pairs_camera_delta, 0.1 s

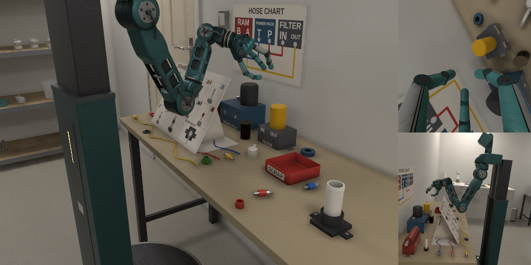R 237 -231 1278, 72 62 31, -57 28 77, 44, tips 0 -30 153, 27 15 153, -26 15 153. Base. Camera 527, -2 -93 -36

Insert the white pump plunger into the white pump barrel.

position x=-24 y=-21 z=+47 rotation rx=-2.6 ry=-2.7 rz=-1.2 grip=+1 thumb thumb_x=+0 thumb_y=+0 thumb_z=+0 index index_x=+0 index_y=+0 index_z=+0 middle middle_x=+0 middle_y=+0 middle_z=+0 | base forward=+0 left=+0 turn_left=+0.0
